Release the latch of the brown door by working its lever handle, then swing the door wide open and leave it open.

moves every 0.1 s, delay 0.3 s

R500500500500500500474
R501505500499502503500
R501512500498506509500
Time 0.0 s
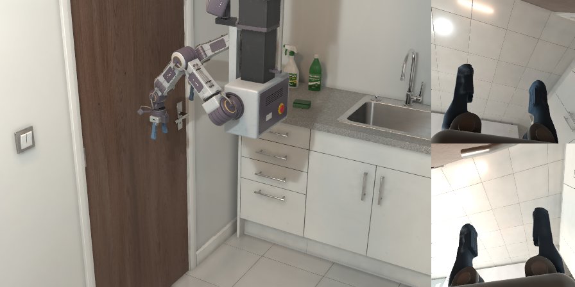C524 R478763990500600500552500585072e531680966 L440777900500600500552500585072e471679867

R503520499496512516500
R503527498495516522500
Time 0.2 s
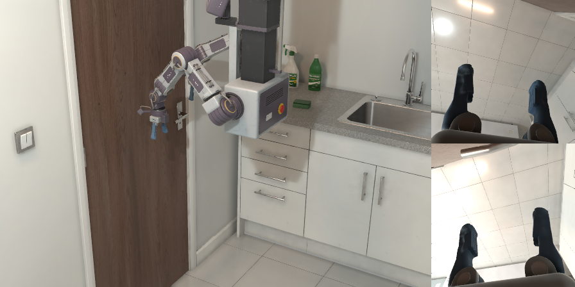C524 R478763990500600500552500585071e531680966 L440777900500600500552500585072e471679867

R503530497493519527500
R502531496493521529500
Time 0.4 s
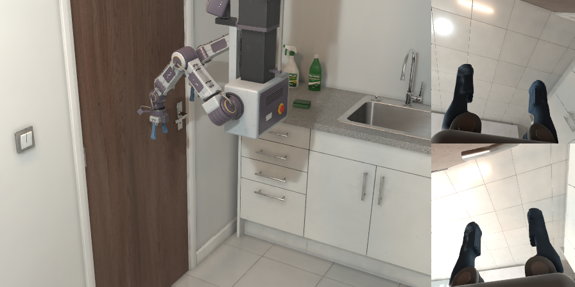C524 R479765990495600499555504583056e532680967 L440777900500600500552500585072e471679867

R501529495492522530500
R499528495492522530500
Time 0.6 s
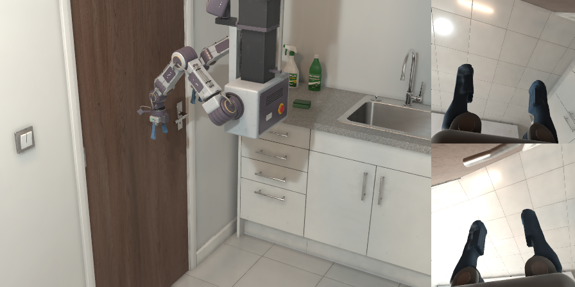C524 R479770990483598497561513578046e536681972 L440777901500600500552500585072e471679867

R498526495492522531500
R497524497493522531500
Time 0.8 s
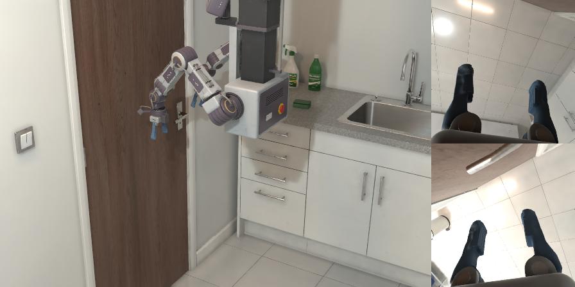C524 R479775989467594497567526570046e543684979 L440777901500600500552500585072e471679867

R495522498492522531500
R494520499492523530500
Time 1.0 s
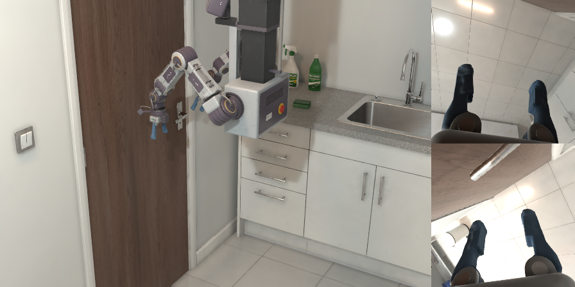C524 R479780988452588497569540560046e548688984 L440777901500600500552500585072e471679867

R492518501492523530500
R491516503493523530500
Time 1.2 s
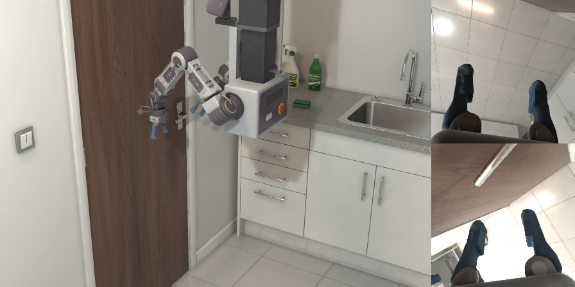C524 R478784988438578501568554551046e552694990 L440777901500600500552500585072e471679867

R489515506493523530500
R487513508493523530500
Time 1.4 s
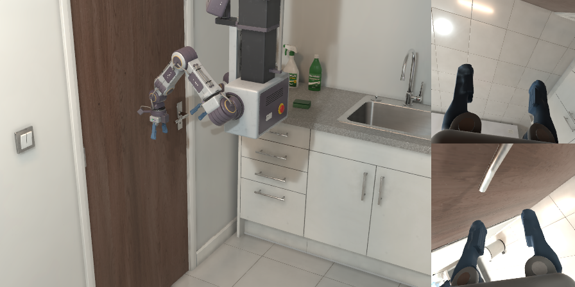C524 R477787987426567505563566540046e555701994 L440777901500600500552500585072e471679867

R485511510493523531500
R483510511493523531500
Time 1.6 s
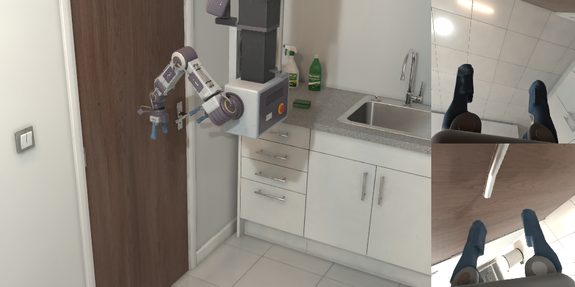C524 R475789987417555512556578530046e556710997 L440777901500600500552500585072e471679867

R480508513493523531500
R477507514493522531500
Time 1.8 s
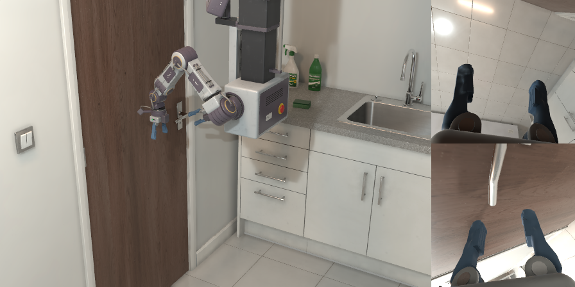C524 R472791988412542521546587520046e554719998 L440777901500600500552500585072e471679867

R476505514494520528500
R476503514494517523500
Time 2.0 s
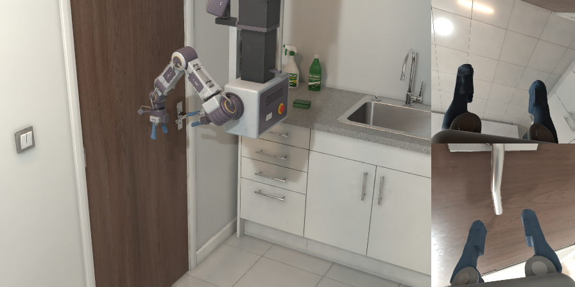C524 R469793991409528531533594512046e550729997 L440777901500600500552500585072e471679867

R478502513496512516500
R479501512498507510500
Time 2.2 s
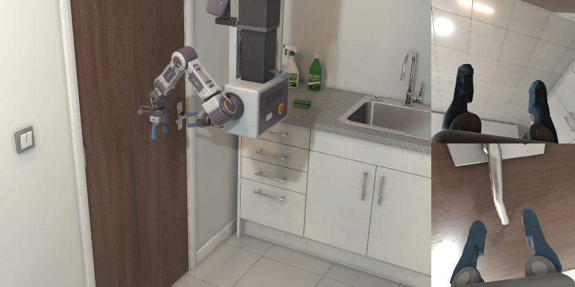C524 R465794993410514541518598505046e545740994 L440777901500600500552500585072e471679867

R484500510
hold
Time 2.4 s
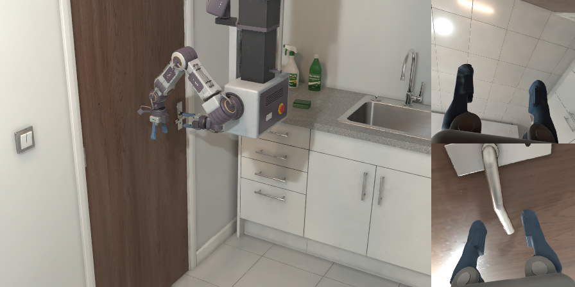C524 R461794995413505548506600501046e540748989 L440777900500600500552500585072e471679867

hold
hold
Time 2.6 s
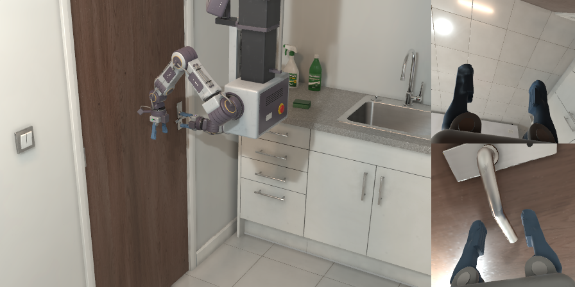C524 R458794997414501552501600500046e538751987 L440777900500600500552500585072e471679867

hold
R499500500500500500462
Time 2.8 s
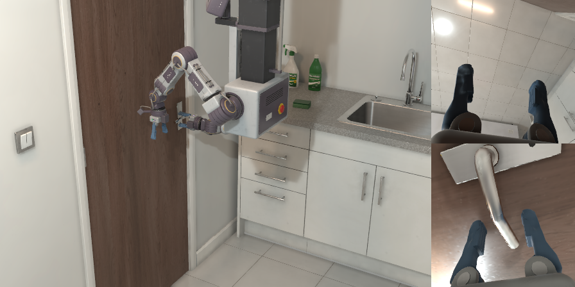C524 R457794998415500552500600500046e537752986 L440777901500600500552500585072e471679867

R498500500
R496500500
hold
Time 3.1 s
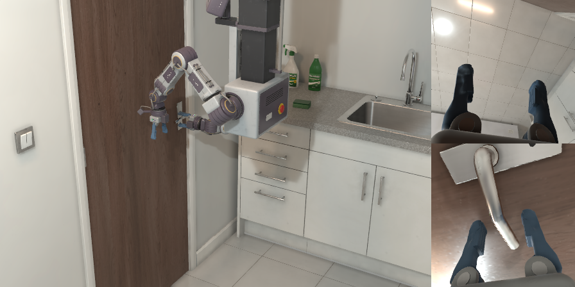C524 R456794998415500552500600500046e537752986 L440777901500600500552500585072e471679867

hold
hold
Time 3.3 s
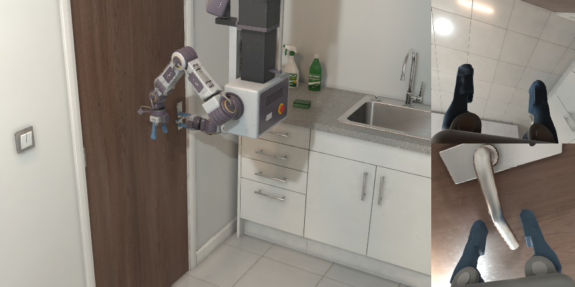C524 R456794998415500552500600500040e537752986 L440777901500600500552500585072e471679867

R500500500501500499500
R500504500505500497500
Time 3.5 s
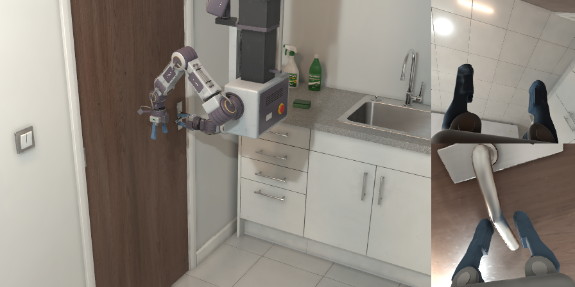C524 R455794998415500552500600500023e537752985 L440777901500600500552500585072e471679867

R500508500510500494500
R501513501515500490500
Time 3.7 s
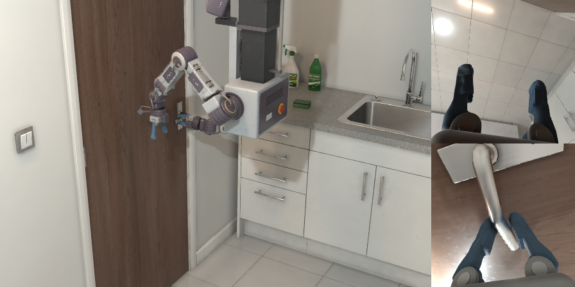C524 R455794998415500552500600500016e537752985 L440777901500600500552500585072e471679867

R501516502518500488500
R502518503520500487500
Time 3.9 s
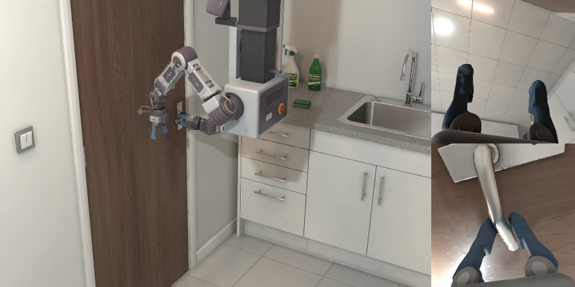C524 R455794998415500552501600503016e536752985 L440777901500600500552500585072e471679867

R503519504520500487500
R503519505520500487500
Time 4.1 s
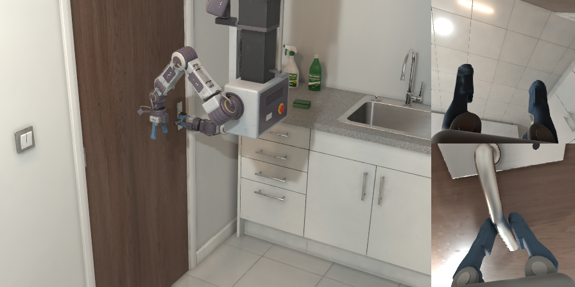C524 R455796999415499552507599513015e536752984 L440777900500600500552500585072e471679867

R504518506520501487500
R504516506518501488500
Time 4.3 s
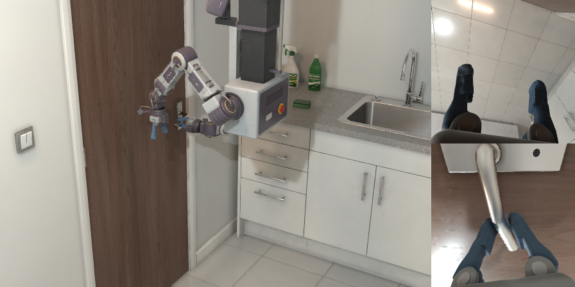C524 R456799999415499552514596525015e535753983 L440777900500600500552500585072e471679867

R505513505515501490500
R508510501509501493500
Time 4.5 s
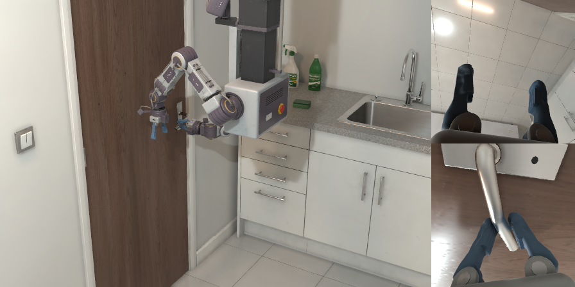C524 R456801999414499552521591536015e534754982 L440777900500600500552500585072e471679867

R512506496504502496500
R518504489500504499500
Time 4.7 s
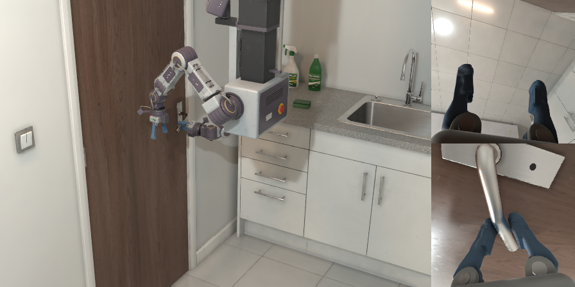C524 R456803999415499552527585546015e533756981 L440777900500600500552500585072e471679867

R522502484497504501500
R520500484493504503500
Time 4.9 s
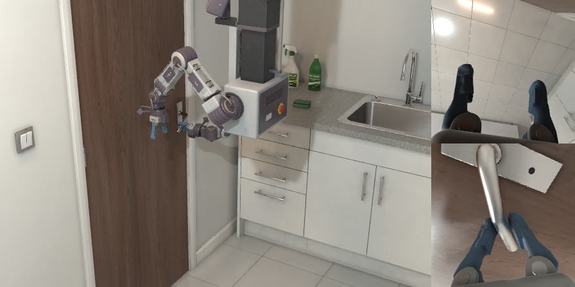C524 R457804999415499552530581550014e533756980 L439777901500600500552500585072e471679867

R516501484490503504500e506509498
R512505480487502505500e525522500
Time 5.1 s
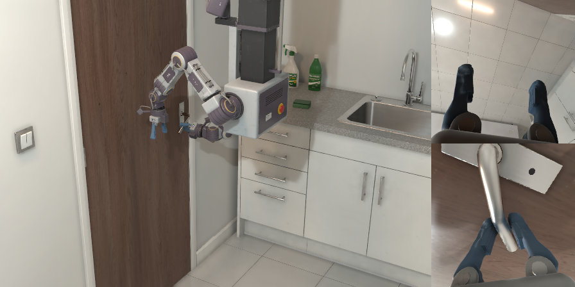C524 R460804999416499554532581550014e533756980 L439777901500600500552500585072e471679867

R511499485488502507500e543533501
R513493483487503510500e545533499
